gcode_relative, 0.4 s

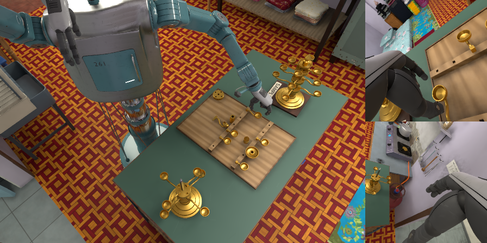R 287 -30 1455, 0 0 -100, 100 0 0, 96, tips 15 -12 123, 21 106 124, 4 106 125. L 251 608 913, -3 -3 -100, -59 -80 5, 37, tips 15 -11 125, 15 -82 126, 7 -44 74. Base. Camera 909 209 1939, -54 3 -84, 15 99 -7

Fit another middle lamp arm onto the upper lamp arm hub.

T2 G91 G1 X2.1 Y0.2 Z-23.4 A-0.5 B0.0 C-0.5 S30.1
T2 M100 (thumb) 0.1 -5.3 0.0
T2 M100 (index) 1.0 3.6 0.0
